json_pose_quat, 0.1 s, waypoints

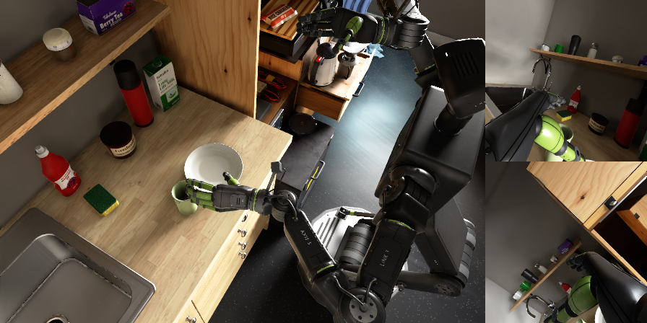R 383 100 510, 41 91 -4, 91 -41 5, 96, tips 15 -12 123, 21 106 124, 4 106 125, -13 107 122, -28 104 102. L 518 398 185, 87 -29 -40, -45 -80 -39, 96, tips 15 12 123, 21 -106 124, 4 -106 125, -13 -107 122, -28 -104 102. Camera 194 767 990, 28 -48 -83, -86 -50 0
{"right": {"position": [0.383, 0.100, 0.510], "rotation": [0.361, -0.597, -0.405, -0.591], "gripper": 0.096, "thumb": [0.015, -0.012, 0.123], "index": [0.021, 0.106, 0.124], "middle": [0.004, 0.106, 0.125], "ring": [-0.013, 0.107, 0.122], "little": [-0.028, 0.104, 0.102]}, "left": {"position": [0.518, 0.398, 0.185], "rotation": [0.034, -0.776, 0.312, -0.547], "gripper": 0.096, "thumb": [0.015, 0.012, 0.123], "index": [0.021, -0.106, 0.124], "middle": [0.004, -0.106, 0.125], "ring": [-0.013, -0.107, 0.122], "little": [-0.028, -0.104, 0.102]}}

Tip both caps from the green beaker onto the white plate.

{"right": {"rotation": [0.361, -0.597, -0.404, -0.592]}, "left": {"position": [0.501, 0.435, 0.145], "rotation": [-0.020, -0.824, 0.154, -0.545]}}
